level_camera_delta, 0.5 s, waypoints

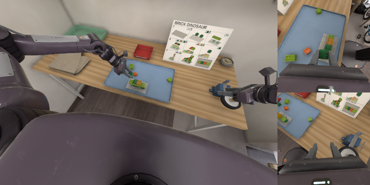R 448 426 231, -20 82 54, 94 0 35, 44. L -61 517 418, 57 82 -5, -10 0 -100, 30. Camera 635, 0 89 47, 100 0 0

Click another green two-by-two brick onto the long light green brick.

R501500500 L564510464500525500470
